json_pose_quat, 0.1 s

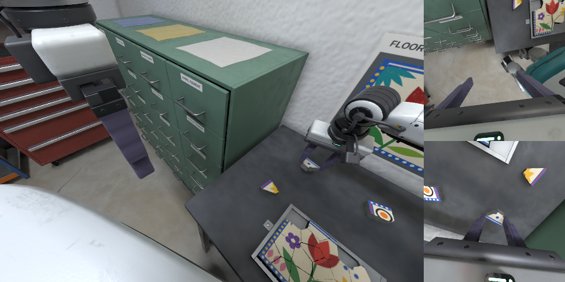R 558 -147 83, 24 -3 -97, 13 99 0, 51. L 250 240 307, 0 0 -100, -44 -90 0, 128. Base. Camera 143 33 500, 63 29 -72, 41 -91 0
{"right": {"position": [0.558, -0.147, 0.083], "rotation": [0.119, 0.066, 0.991, -0.007], "gripper": 0.051}, "left": {"position": [0.250, 0.240, 0.307], "rotation": [0.001, 0.974, -0.227, -0.002], "gripper": 0.128}, "base": [0.000, 0.000, 0.000]}

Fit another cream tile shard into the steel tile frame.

{"right": {"position": [0.501, -0.116, 0.082], "rotation": [0.114, -0.071, 0.991, 0.009], "gripper": 0.041}, "left": {"rotation": [0.000, 0.974, -0.227, -0.001]}}
